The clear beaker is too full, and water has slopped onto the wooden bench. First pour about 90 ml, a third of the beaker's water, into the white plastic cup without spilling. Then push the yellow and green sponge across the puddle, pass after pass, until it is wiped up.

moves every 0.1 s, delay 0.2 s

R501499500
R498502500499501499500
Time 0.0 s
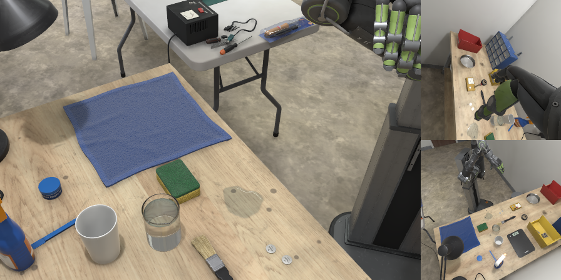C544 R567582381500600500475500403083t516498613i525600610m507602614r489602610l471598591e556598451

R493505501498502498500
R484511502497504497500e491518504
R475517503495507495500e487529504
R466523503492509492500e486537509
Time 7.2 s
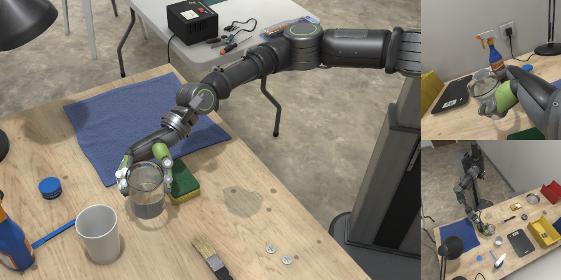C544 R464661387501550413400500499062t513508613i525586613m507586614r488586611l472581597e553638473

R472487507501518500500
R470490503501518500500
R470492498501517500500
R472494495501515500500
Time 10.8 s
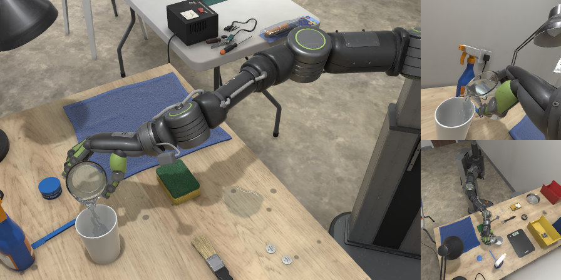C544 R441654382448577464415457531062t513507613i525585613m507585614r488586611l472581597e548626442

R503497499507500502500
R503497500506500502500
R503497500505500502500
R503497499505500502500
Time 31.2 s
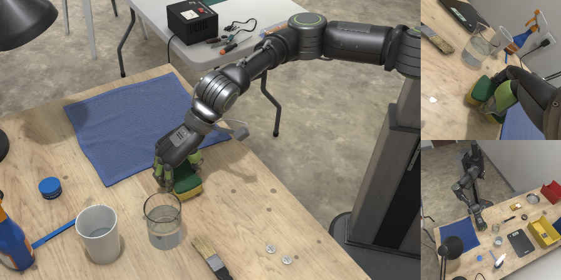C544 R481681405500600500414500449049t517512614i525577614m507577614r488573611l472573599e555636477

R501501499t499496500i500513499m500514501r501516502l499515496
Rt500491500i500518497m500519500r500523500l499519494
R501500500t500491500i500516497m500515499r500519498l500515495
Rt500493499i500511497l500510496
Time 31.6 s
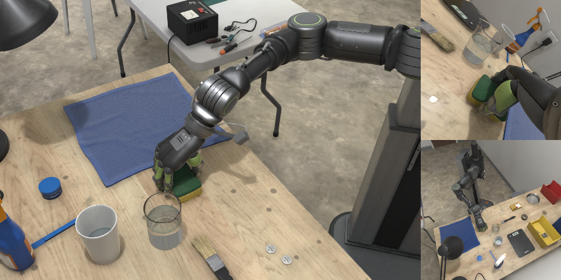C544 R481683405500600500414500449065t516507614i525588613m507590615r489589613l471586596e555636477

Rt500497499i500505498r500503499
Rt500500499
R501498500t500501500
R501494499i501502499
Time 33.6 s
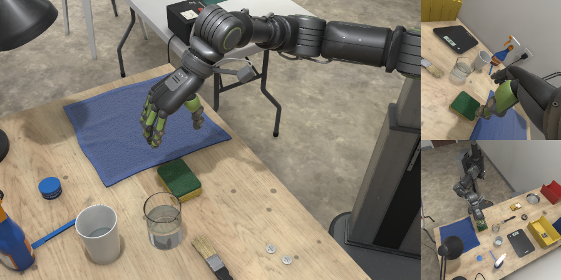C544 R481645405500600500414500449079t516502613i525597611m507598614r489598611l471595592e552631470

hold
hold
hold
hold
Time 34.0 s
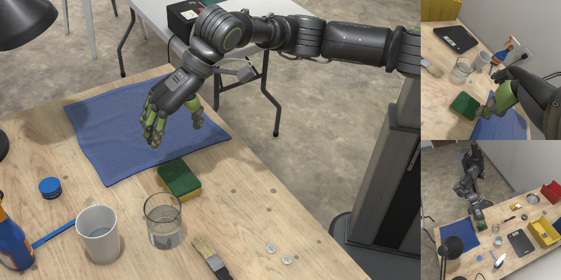C544 R481645405500600500414500449079t516502613i525597611m507598614r489598611l471595592e552632470

hold
hold
hold
R501499499
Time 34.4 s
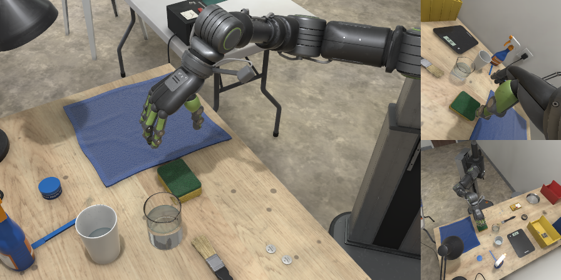C544 R481645405500600500414500449079t516502613i525597611m507598614r489598611l471595592e552632470

hold
hold
hold
hold
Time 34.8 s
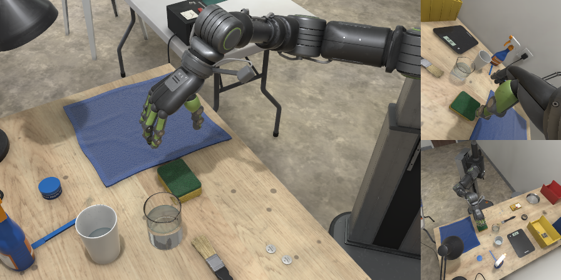C544 R481645405500600500414500449079t516502613i525597611m507598614r489598611l471595592e552631470

done
